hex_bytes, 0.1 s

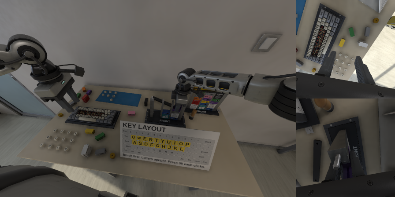R 165 441 367, -1 100 0, -14 0 -99, 21. L -303 298 265, 1 100 0, 10 0 -99, 44. Base. Head 14 45. Camera 558, 0 71 71, 100 0 0

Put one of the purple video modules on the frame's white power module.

8008008007F78017FEFFF80080080D8018007B99A0800800800800800
